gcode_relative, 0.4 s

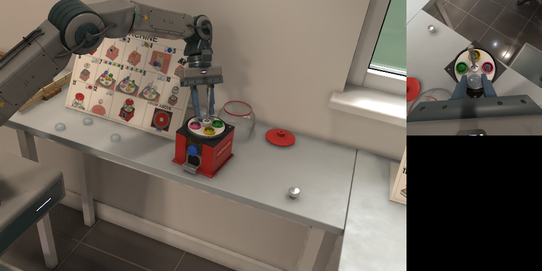R 442 496 142, 33 -38 -86, -75 -66 0, 31. Base. Camera 780 -419 718, -29 78 -56, 92 39 7

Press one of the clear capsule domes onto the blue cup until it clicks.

G91 G1 X1.3 Y-0.1 Z-12.2 A0.0 B0.0 C0.0 S0.0
